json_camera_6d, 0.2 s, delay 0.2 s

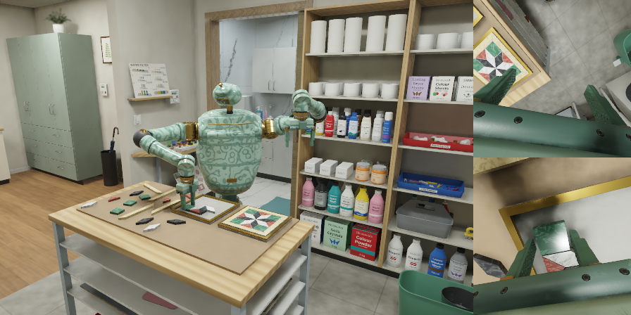R -235 233 1598, 0 97 26, 56 -22 80, 55. L 298 -64 1555, 1 97 26, 99 -4 12, 110. Base. Camera 1555, 0 -97 -26
{"right": {"position": [-0.235, 0.233, 1.598], "rotation": [-0.830, -0.139, 0.541, 0.558, -0.215, 0.801], "gripper": 0.055}, "left": {"position": [0.298, -0.064, 1.555], "rotation": [-0.131, -0.253, 0.959, 0.991, -0.040, 0.124], "gripper": 0.110}, "base": [0.000, 0.000, 0.000]}

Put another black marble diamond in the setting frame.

{"right": {"position": [-0.240, 0.208, 1.589], "rotation": [-0.844, -0.134, 0.519, 0.536, -0.219, 0.816], "gripper": 0.055}, "left": {"position": [0.298, -0.064, 1.555], "rotation": [-0.130, -0.253, 0.959, 0.991, -0.040, 0.124], "gripper": 0.110}, "base": [0.000, 0.000, 0.000]}
